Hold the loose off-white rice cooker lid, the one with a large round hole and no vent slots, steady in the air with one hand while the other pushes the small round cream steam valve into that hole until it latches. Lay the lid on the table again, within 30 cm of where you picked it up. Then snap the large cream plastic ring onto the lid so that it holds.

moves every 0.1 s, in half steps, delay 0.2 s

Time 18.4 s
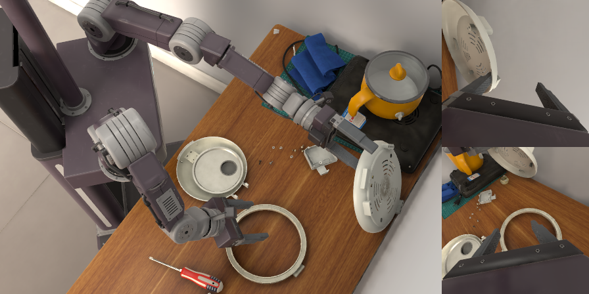C563 R499828358563573526538500408080e439721365 L565791381573504432503400498110e461770456

hold
R524502513502498496485
R551508526504498492500
R575512539504496488500
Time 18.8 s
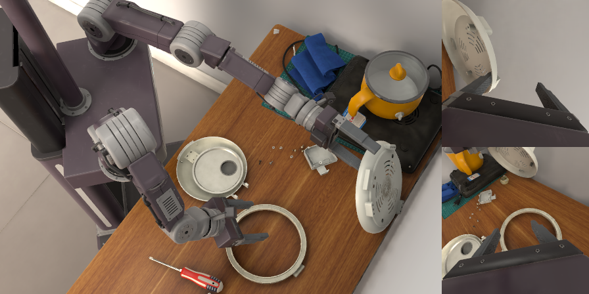C563 R499828358563573526538500408080e439721365 L566790380574504432503400498110e462772456

R586512545507496484500
R592514547507496482500
R594514548507496482500
R596512548507494482500
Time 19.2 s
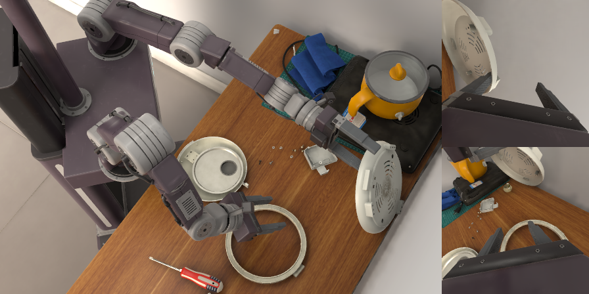C563 R513830365567567530540500409065e448726364 L566790380574504432503400498110e462772456

R596512548507494482500
R596512550507496482500
R594514550507496484500
R592520547507496486500
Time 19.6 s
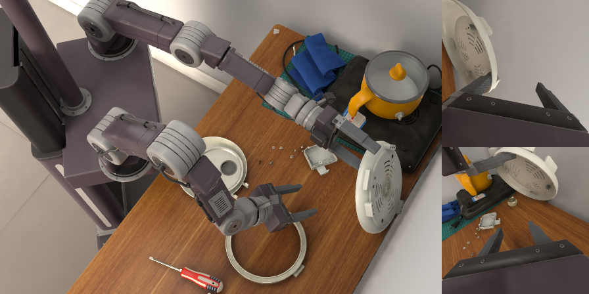C563 R533834375573558536544500410065e462736365 L566790380574504432503400498110e462772456

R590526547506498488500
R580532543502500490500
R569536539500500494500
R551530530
